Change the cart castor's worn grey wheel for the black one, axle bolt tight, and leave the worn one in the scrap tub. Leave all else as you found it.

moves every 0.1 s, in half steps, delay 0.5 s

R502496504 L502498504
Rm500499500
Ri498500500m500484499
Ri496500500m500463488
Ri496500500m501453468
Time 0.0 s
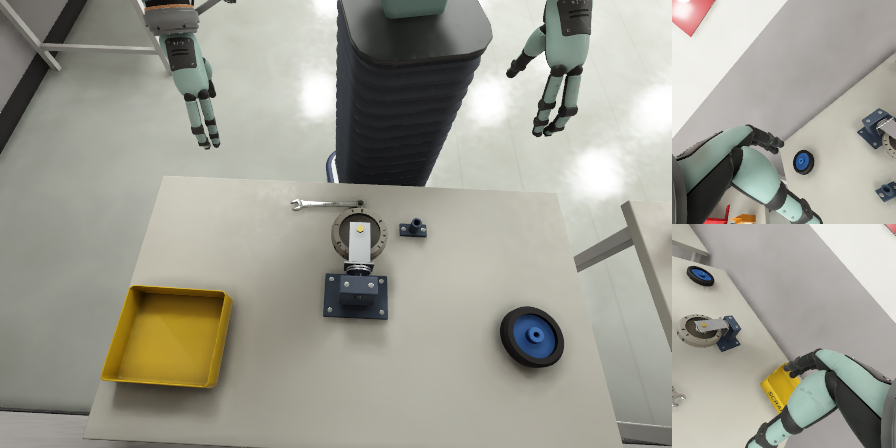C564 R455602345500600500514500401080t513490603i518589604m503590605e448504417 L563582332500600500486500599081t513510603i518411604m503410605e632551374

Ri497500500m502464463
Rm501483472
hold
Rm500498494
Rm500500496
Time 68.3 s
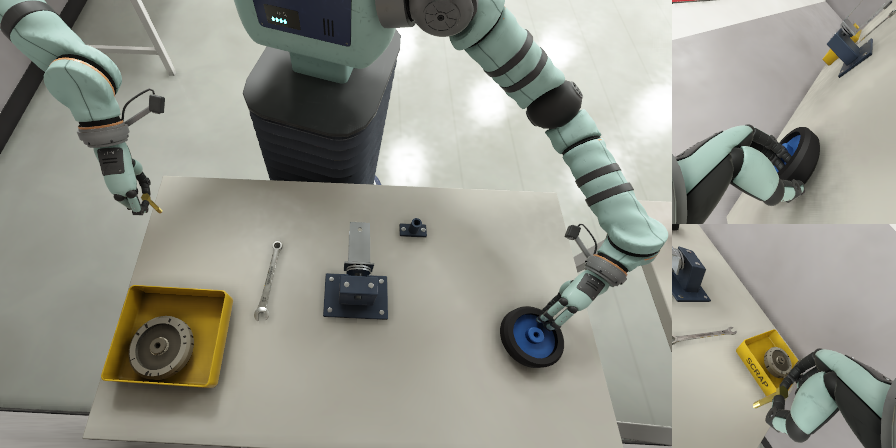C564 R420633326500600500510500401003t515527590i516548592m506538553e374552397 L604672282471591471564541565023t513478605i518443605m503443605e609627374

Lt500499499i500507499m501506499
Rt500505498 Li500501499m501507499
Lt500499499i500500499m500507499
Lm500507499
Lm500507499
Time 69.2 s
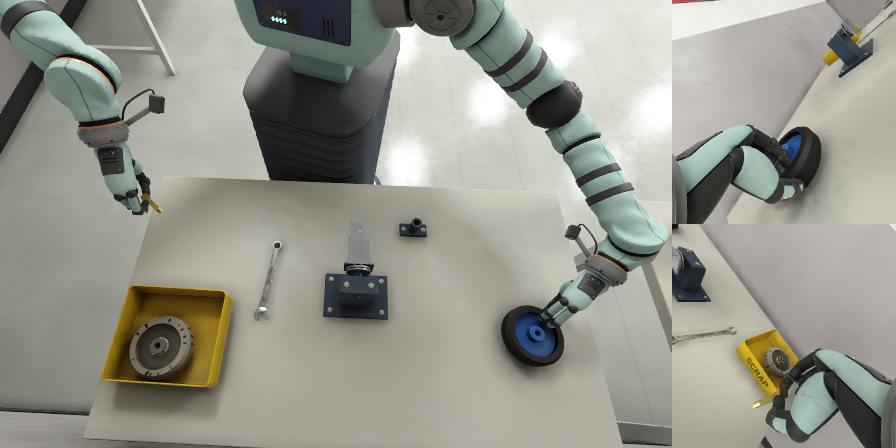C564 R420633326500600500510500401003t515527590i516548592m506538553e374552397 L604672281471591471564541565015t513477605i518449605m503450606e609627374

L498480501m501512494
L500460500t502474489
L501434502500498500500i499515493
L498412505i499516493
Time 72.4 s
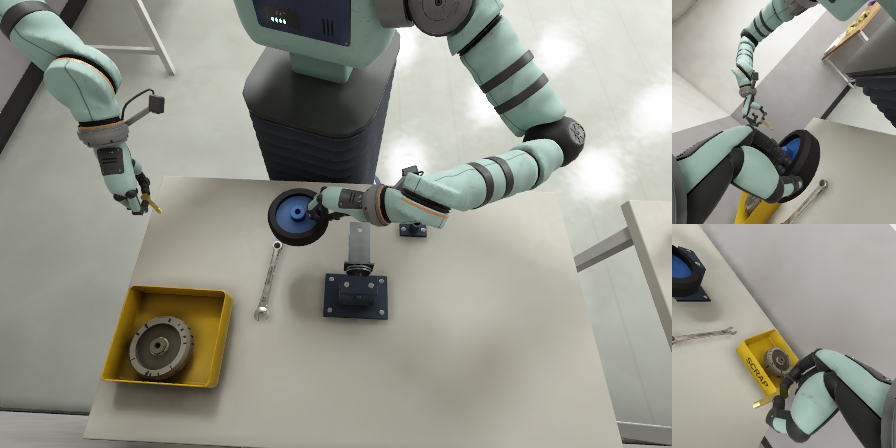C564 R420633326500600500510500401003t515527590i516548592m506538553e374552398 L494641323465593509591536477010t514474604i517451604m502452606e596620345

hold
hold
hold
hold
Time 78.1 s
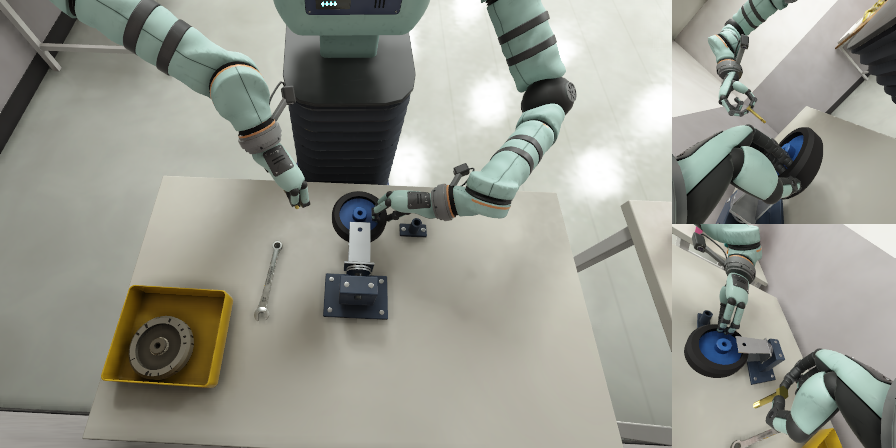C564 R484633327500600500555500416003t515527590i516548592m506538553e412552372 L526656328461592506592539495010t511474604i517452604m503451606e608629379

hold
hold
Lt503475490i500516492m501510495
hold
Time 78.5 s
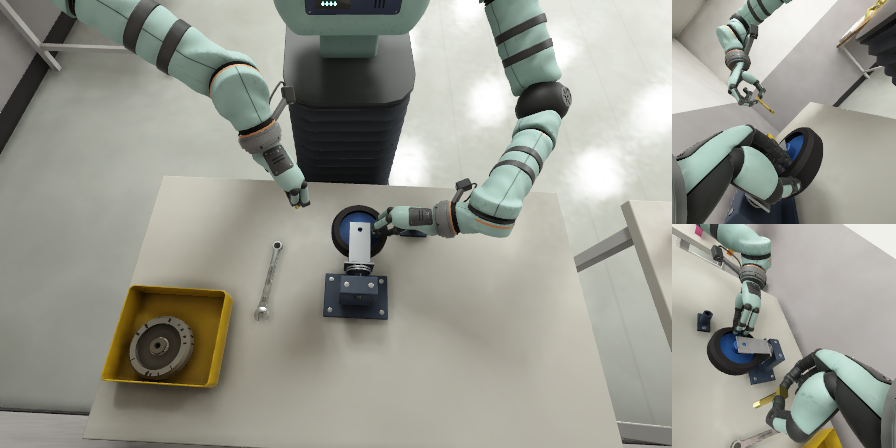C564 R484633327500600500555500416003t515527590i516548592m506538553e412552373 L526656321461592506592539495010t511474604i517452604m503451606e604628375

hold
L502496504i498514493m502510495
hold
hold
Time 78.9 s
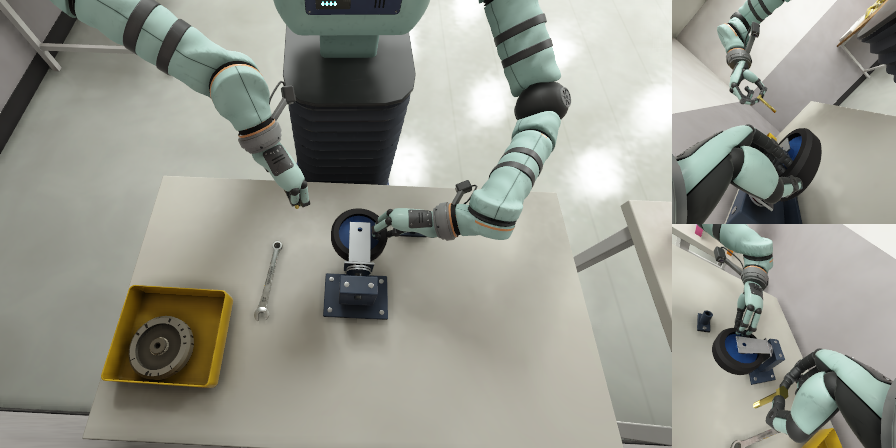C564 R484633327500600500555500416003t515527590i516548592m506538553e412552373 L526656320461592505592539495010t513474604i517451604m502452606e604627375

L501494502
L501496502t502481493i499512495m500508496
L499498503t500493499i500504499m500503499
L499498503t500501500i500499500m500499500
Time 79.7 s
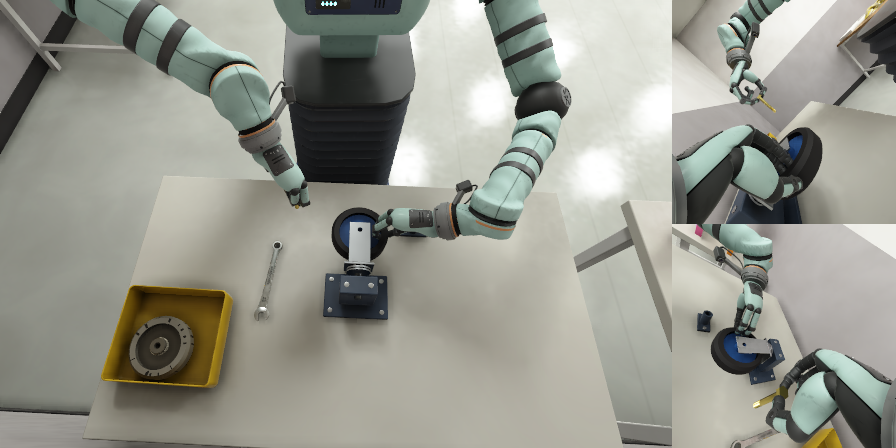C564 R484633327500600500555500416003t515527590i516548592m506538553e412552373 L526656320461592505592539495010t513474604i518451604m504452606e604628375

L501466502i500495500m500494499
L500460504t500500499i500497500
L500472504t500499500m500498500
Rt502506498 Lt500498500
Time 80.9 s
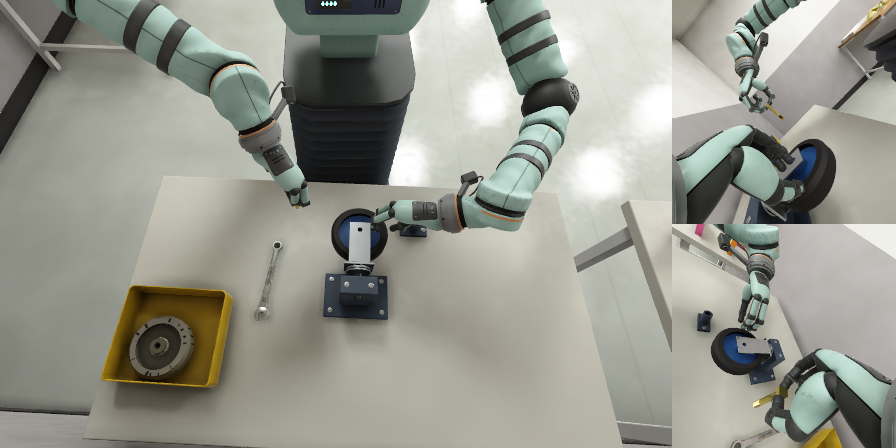C564 R484633327500600500555500416003t516527590i516548592m506538553e412552372 L526649320461592505592539495021t513478605i518444605m503444605e605625373

R549500492497510499500e554500474 L522478501504466489500
R549502492497508499500e557502475 L527484501504466489500
R548502490497510499500e553508477 L529486502504464489500
R548502490497510499500 L531486501504464489500
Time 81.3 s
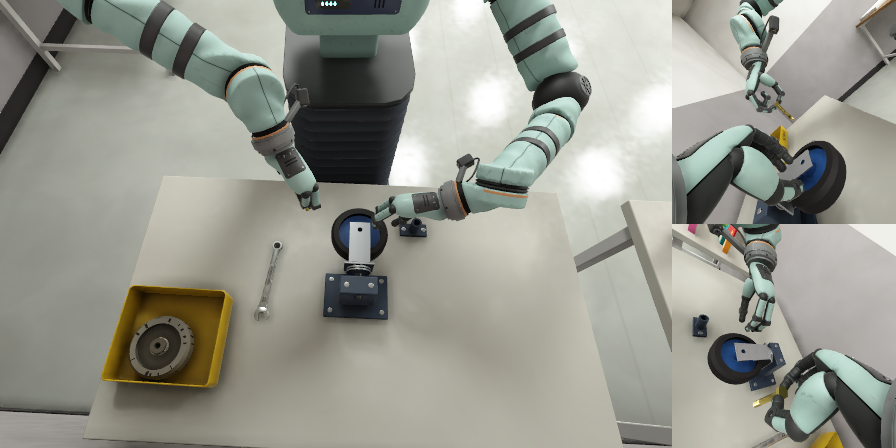C564 R490634326500600499552499414003t516527590i516548592m506538553e417553368 L526644320466594501593533512021t513478605i518444605m503444605e610621374

R546504491497508499500 L533488501503466488500
R541506493497506499500 L533488501503466488500
R531512495498506501500 L533490501504464489500
R516518497 L531490501504464489500
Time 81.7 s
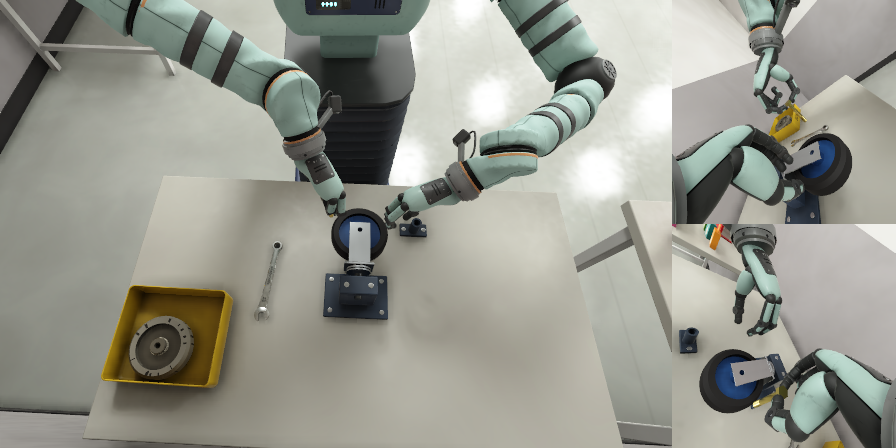C564 R501635323500600498546498411003t516527590i516548592m506538553e428553363 L532640320475597495589525538021t513478605i518444605m503444605e618615376

R504518500499502498500 L529490500504468489500
R499510503 L518492501503480492500
hold
R497498503
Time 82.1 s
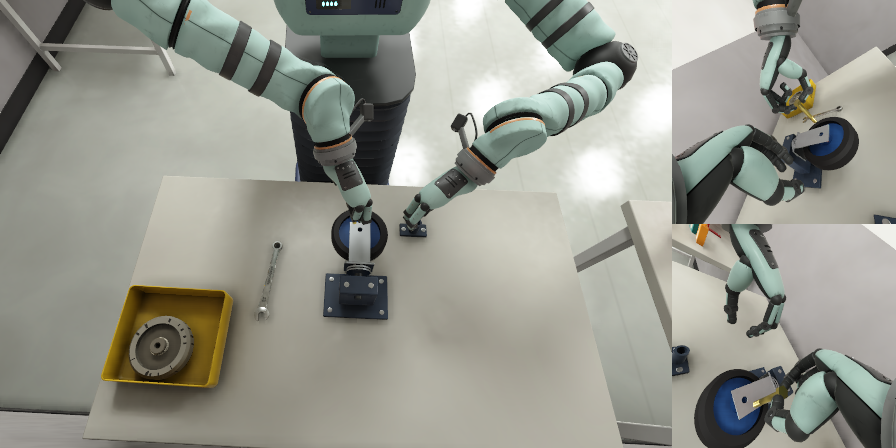C564 R511636320501600497540497408003t516527590i516548592m506538553e438555359 L539638319485599492577516562021t513478605i518444605m503444605e623609378

Rt500506498
hold
hold
R496496502
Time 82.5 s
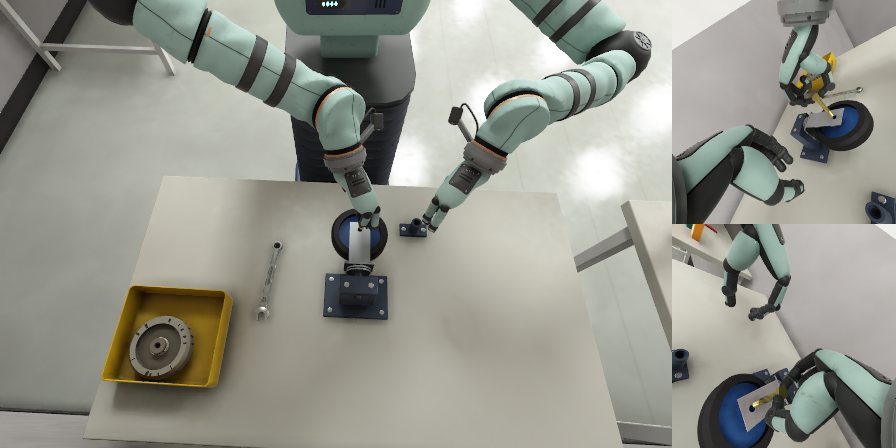C564 R514640319501600496538496407003t516527590i516548592m506538553e442559357 L546636319494600493562510578021t513478605i518444605m503444605e625605379

L495496502
hold
hold
L499498503
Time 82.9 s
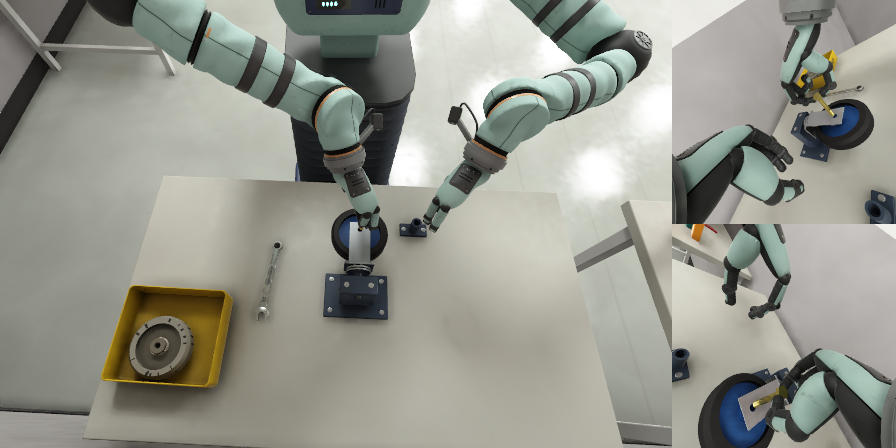C564 R514640320501600496538496407003t516527590i516548592m506538553e441559357 L546636319494600493562509578021t513478605i518444605m503444605e625605379

hold
R499498503501500502500
R498500501503500503500
R496502502
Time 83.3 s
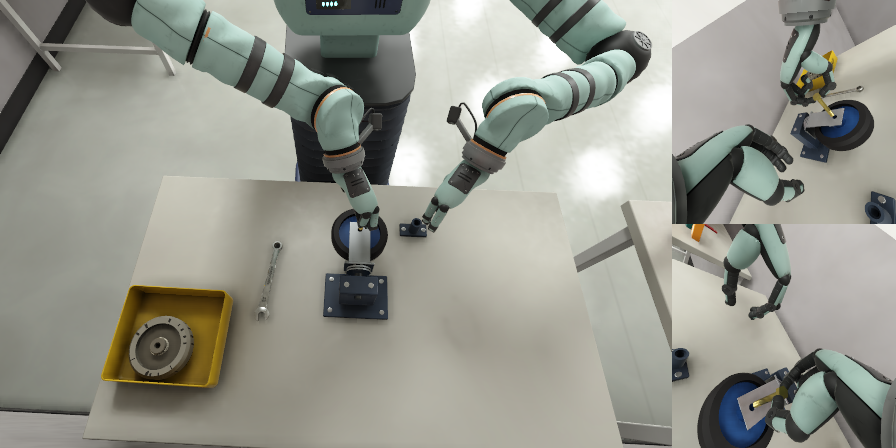C564 R513640320501600496538496407003t516527590i516548592m506538553e441559357 L546636319494600493562509578021t513478605i518444605m503444605e625605379

R497502503
R499504503
R499504503
R499506503
R499508503
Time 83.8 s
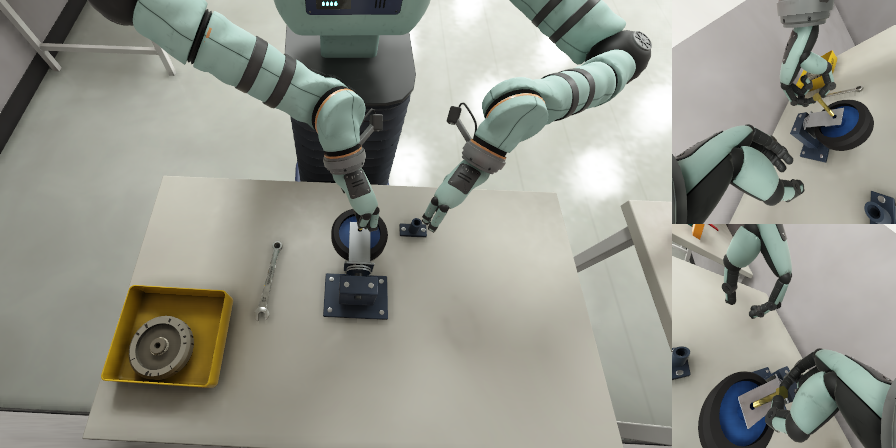C564 R513641319500600498538498407003t516527590i516548592m506538553e442558357 L546636319494600493562509578021t513478605i518444605m503444605e625605379

R499508503
R499510503
R499508503
hold
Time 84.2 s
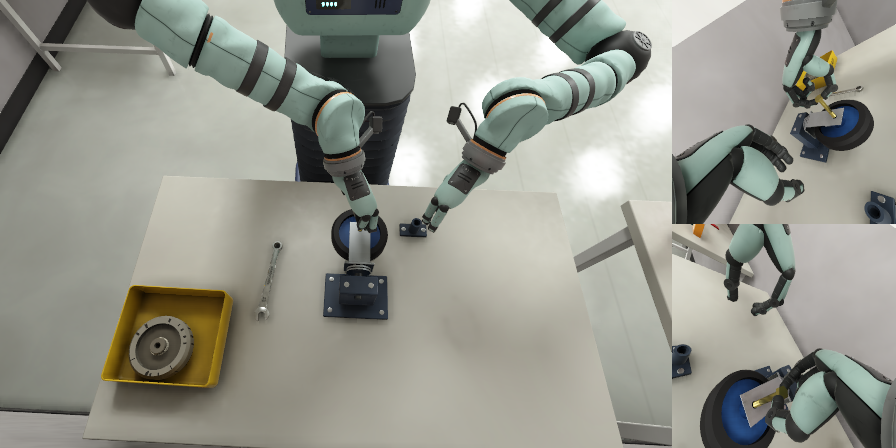C564 R513642320499600498538498407003t516527590i516548592m506538553e442559356 L546636319494600493562509578021t513478605i518444605m503444605e625605379

hold
hold
R496514502
R498530501
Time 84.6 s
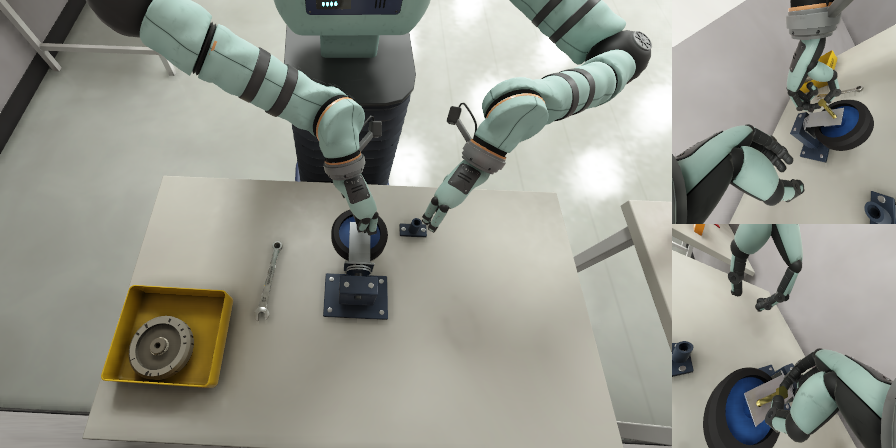C564 R513645320499600498538498407003t516527590i516548592m506538553e442562356 L546637319494600493562509578021t513478605i518444605m503444605e625605379

R499530503
R499526503
R499520503
R499512503
hold
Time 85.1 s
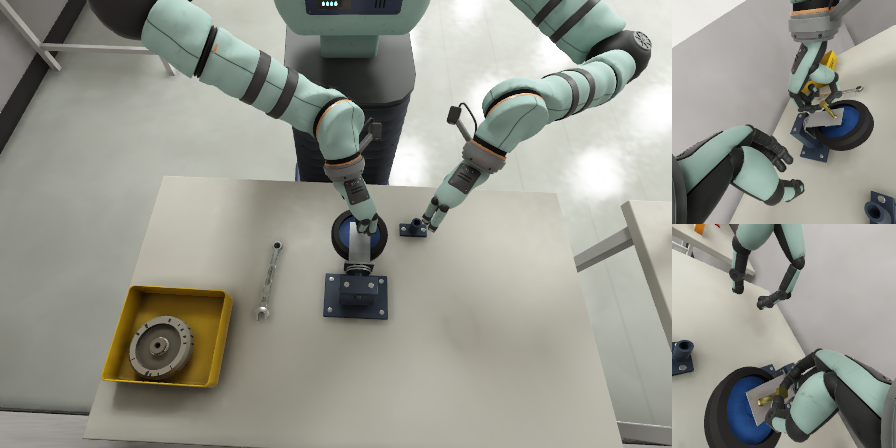C564 R513646320499600498538498407003t516527590i516548592m506538553e442563355 L546636319494600493562509578021t513478605i518444605m503444605e625605379

hold
hold
R499498503t500503499i501497499
Rt500499500i500499500
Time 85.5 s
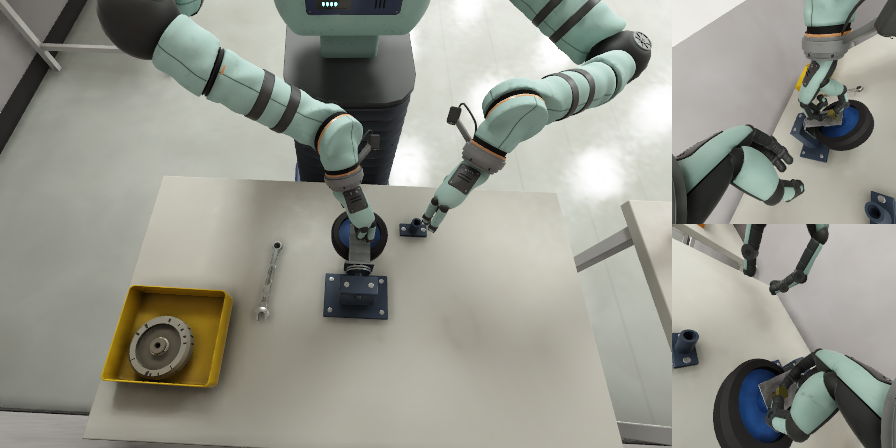C564 R513653320499600498538498407003t516527591i516548592m506538553e443569354 L546637319494600493562509578021t513478605i518444605m503444605e625605379

R499494503502500499500i500501500
R501490506504500500500t500498500i499502500e507488501
R512490517t500498500i500502499e515490500
R518494527t500497500i500502499e517494499
R496496521t499496500i499506499m500499503
R469496505t499498500i499506500m500498506
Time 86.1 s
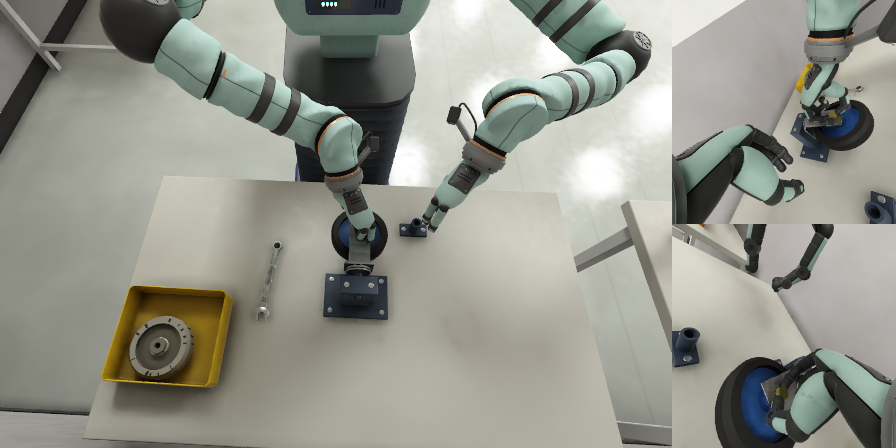C564 R513654320499600498538498407003t515527591i516548592m506538553e443569354 L546636319494600493562509578021t513478605i518444605m503444605e625605379

R460498489i499504500m500498506
R455500472m500500506
R461500456i497501500
R472500447
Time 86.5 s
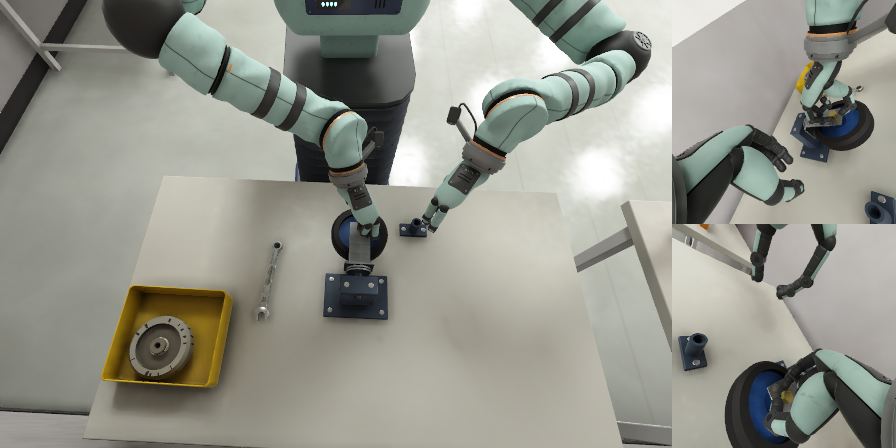C564 R515653322499600500538500407007t515524591i515551592m506538553e446567354 L546637319494600493562509578021t513478605i518444605m503444605e625605379

R506500524502498495500m500500501 B500500501
R518496547501496497500
Rm500500501
R509494509i500498500
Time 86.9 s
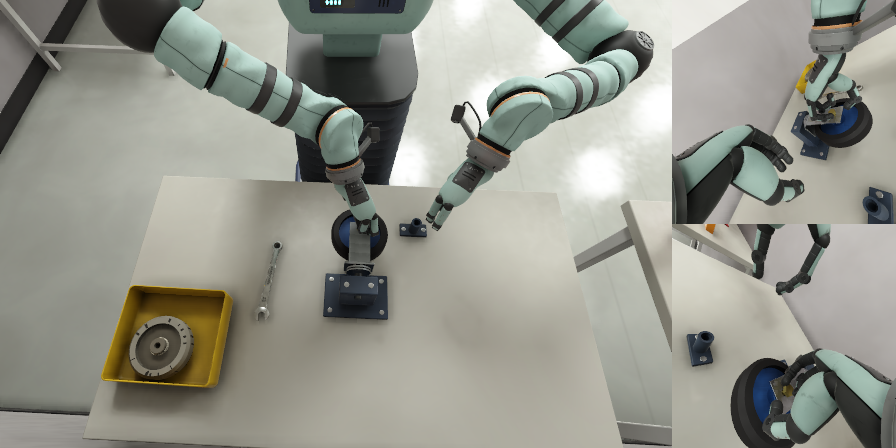C564 R514653323500600501540501408011t514522591i517556591m506536559e441567355 L548636320493599493562510578021t513478605i518444605m503444605e625605379

hold
Ri501496499
Ri501495499
R496498502i501495498
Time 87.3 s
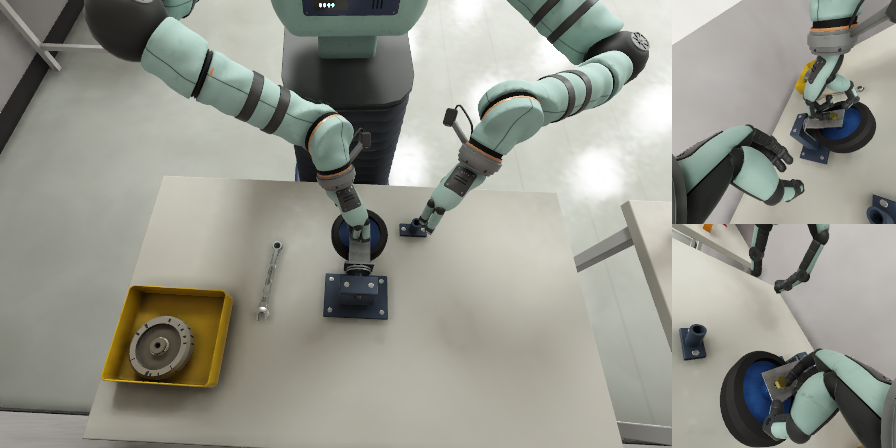C564 R511654322501600501540500408013t514522591i514558592m506537562e441568355 L545637318495600493562509578021t513478605i518444605m503444605e625605379

R499498494
R501498487498500501500i501495498
R500498489i500496499
Ri499500500
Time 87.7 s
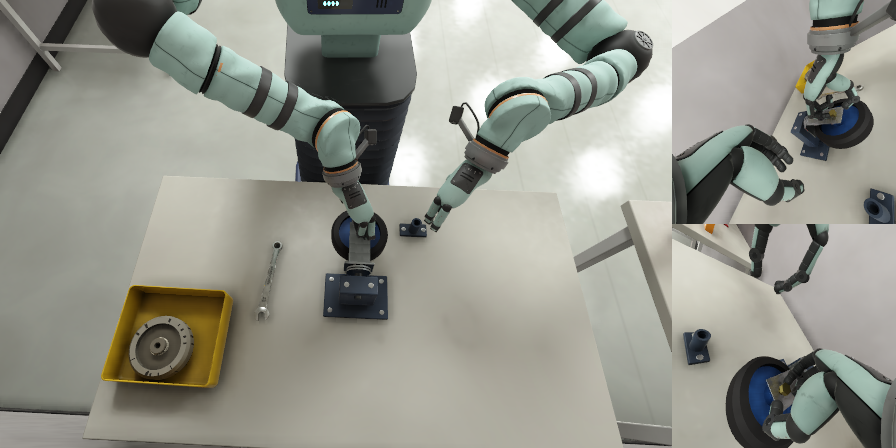C564 R513653323500600501540501408013t514522591i514559592m506537562e442568355 L547637319494600493562509578021t513478605i518444605m503444605e626605379

Ri499502501
R498498501
R501498502
R509496516i500501500
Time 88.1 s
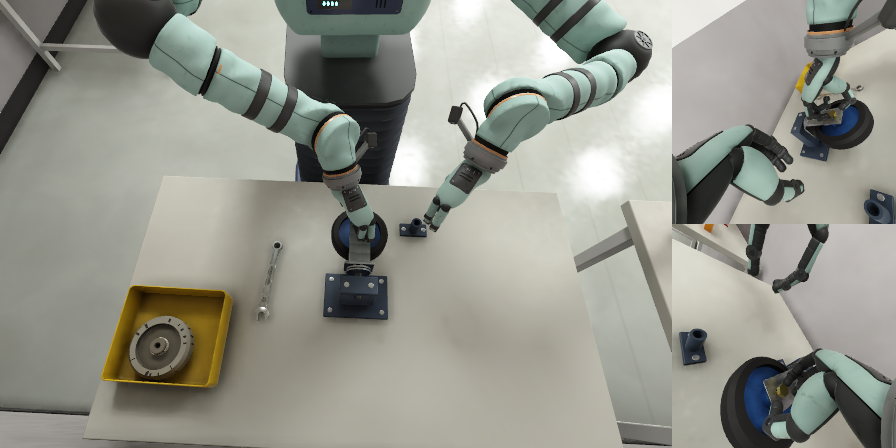C564 R513653321500600500540500408011t514522591i515555591m506537562e442568354 L546636319494600493562509578021t513478605i518444605m503444605e626605379

R517496529
R499496522
R474496505e482496504
R462498488e472492506
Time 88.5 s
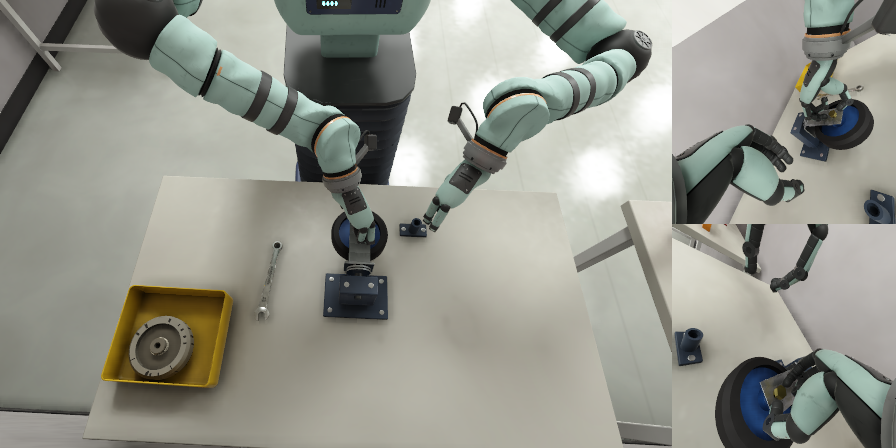C564 R513653320500600500540500408011t514522591i514556591m506537562e442568354 L546637319494600493562509578021t513478605i518444605m503444605e626605379

R456500474
R471500469i499496499
R499496468
R526496480
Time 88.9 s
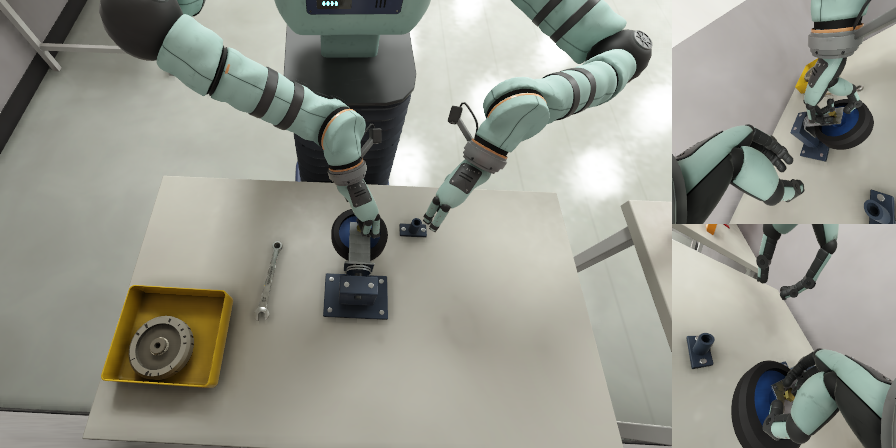C564 R515653324500600500540500408012t514522591i514556591m506537562e443568354 L546636319494600493562509578021t513478605i518444605m503444605e626605379

R541496499
R540496515
R534496527
R520498535t506503499
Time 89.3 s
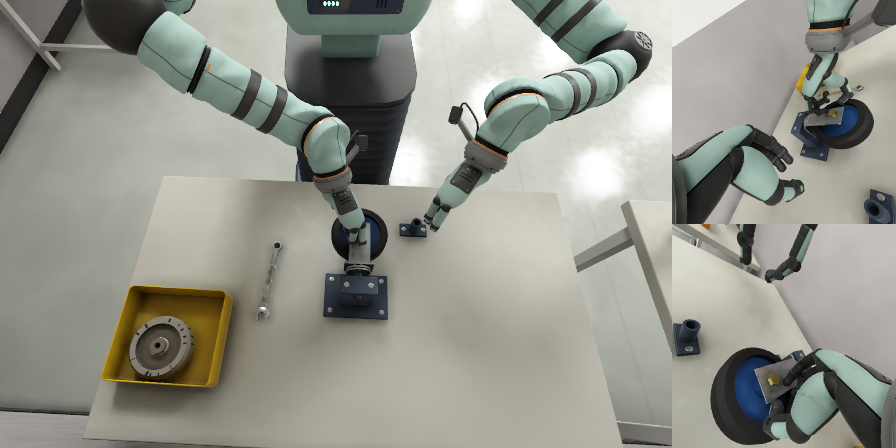C564 R509654319500600500540500408012t514522591i514557591m506537562e439568355 L546636319494600493562509578021t513478605i518444605m503444605e625605379

R498500536t505504499
R475498522t501501499e482492504
R461498506
R459496492t499500500
